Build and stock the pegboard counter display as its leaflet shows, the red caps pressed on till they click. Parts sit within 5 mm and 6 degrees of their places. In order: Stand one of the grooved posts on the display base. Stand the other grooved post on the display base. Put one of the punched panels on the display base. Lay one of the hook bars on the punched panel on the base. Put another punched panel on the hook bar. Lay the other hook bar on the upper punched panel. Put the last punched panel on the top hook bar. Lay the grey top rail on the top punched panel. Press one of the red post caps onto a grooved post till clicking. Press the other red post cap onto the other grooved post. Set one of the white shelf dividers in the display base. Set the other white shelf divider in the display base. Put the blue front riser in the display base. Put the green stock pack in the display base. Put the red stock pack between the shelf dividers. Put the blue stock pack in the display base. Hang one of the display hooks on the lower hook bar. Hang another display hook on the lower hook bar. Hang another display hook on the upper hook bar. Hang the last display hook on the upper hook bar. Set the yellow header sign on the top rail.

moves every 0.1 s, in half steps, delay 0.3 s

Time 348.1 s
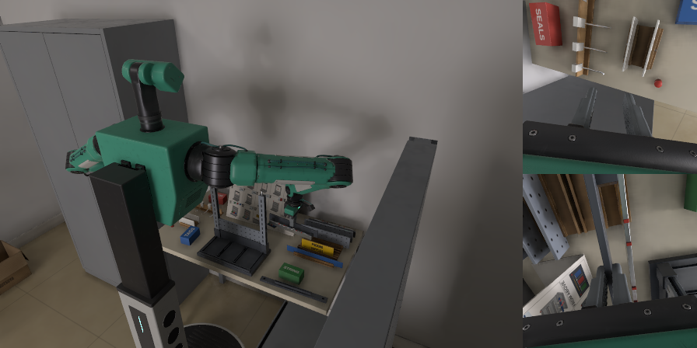C528 R527751583496600509449506414008e559642509 L377743649519593531454536419036e280670606

R433426536499498498500
R431428537
R431430536
R432428535500498500500
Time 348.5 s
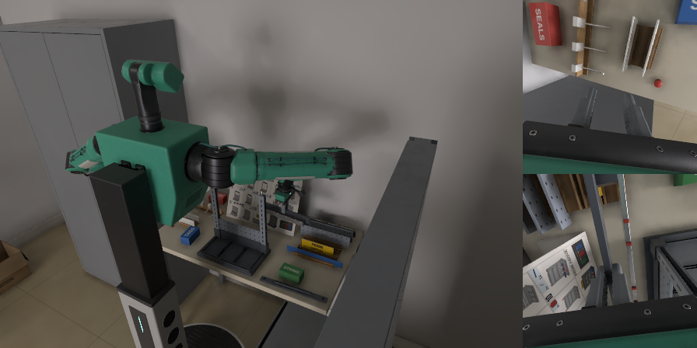C528 R516735590497600509450506414008e559636513 L377743649519593531454536419036e280670606

R435424531499498498500e481468558
R436422528e478464560
R440418527499500498500e480462552
R442416521499498498500e480462545
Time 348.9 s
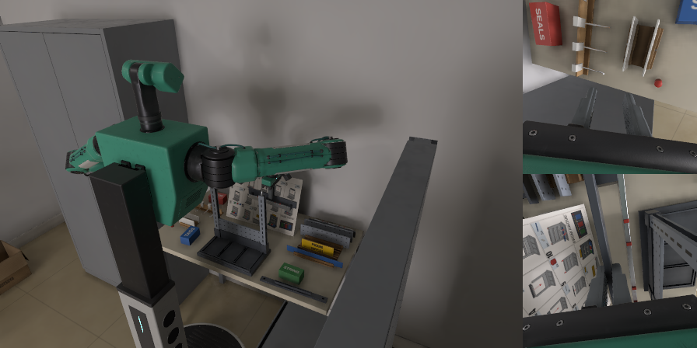C528 R503722598498600508451506413008e556631524 L377743649519593531454536419036e280670606

R443416510501498497500e478458542
R442420499503500496500e481458534
R440436487505500496500
R436462473504500494500
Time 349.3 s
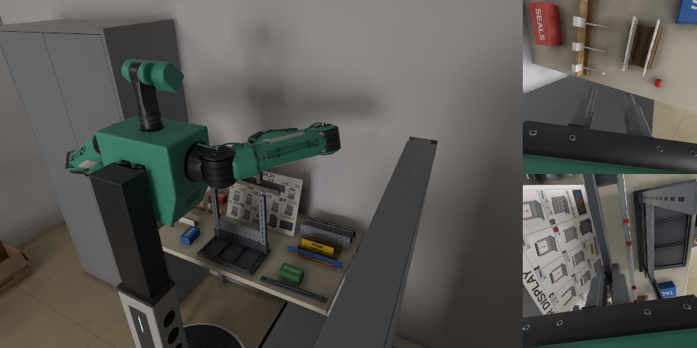C528 R488702604500600507452506413008e552622536 L377744649519593531454536419036e280670606

R433474468504500494500
R431478471504500494500
R442478481503500496500
R461476492501500497500
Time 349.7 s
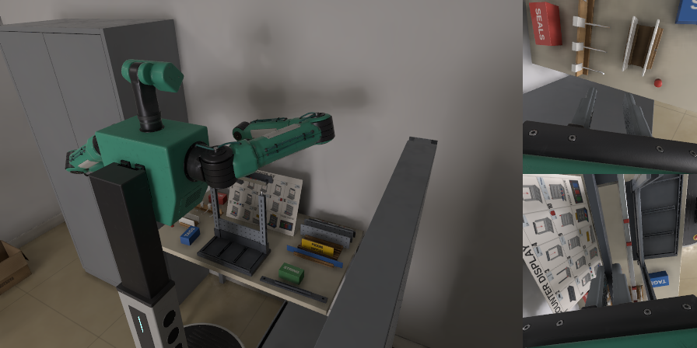C528 R476691602503599510452511413008e548614543 L377743649519593531454536419036e280670606

R480482496
hold
hold
hold
